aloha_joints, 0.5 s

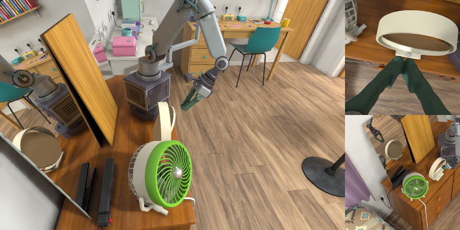R joints 4 31 115 -30 60 -24, 303 -114 227, -37 -41 -83, -68 73 -7, 0. Camera 611 -640 676, -44 64 -63, 80 60 5
[0.063, 0.538, 2.003, -0.525, 1.054, -0.418, 0.00]

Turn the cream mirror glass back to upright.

[-0.055, 0.616, 2.001, -0.507, 1.140, -0.393, 0.00]
